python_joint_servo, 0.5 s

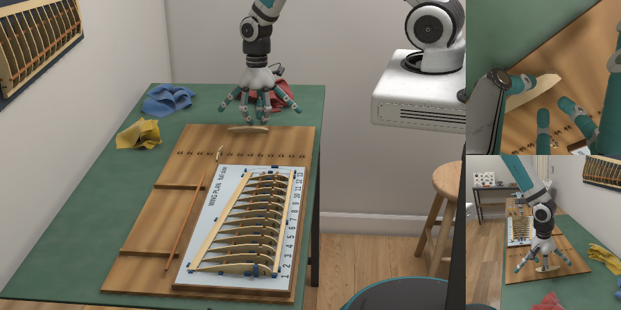R joints 7 35 114 14 34 -121, 523 -26 53, -3 14 -99, -21 97 14, 40, tips 0 -28 147, 113 -36 129, 16 22 147, -17 22 147, -112 -37 130. Torso joints 717. Base. Camera -86 1622 840, 34 -82 -46, -93 -36 -5
arm.servo_j([0.129, 0.612, 1.996, 0.237, 0.596, -2.115])
arm.gripper.move(0.040)
arm.move_thumb(0.000, -0.028, 0.147)
arm.move_index(0.113, -0.036, 0.129)
arm.move_middle(0.016, 0.022, 0.147)
arm.move_ring(-0.017, 0.022, 0.147)
arm.move_little(-0.112, -0.037, 0.130)
torso.move(0.717)
base.move(0.000, 0.000, 0.000)

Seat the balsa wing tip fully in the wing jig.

arm.servo_j([0.129, 0.668, 1.981, 0.252, 0.556, -2.133])
arm.move_index(0.113, -0.036, 0.130)
arm.move_middle(0.017, 0.023, 0.147)
arm.move_little(-0.112, -0.037, 0.129)
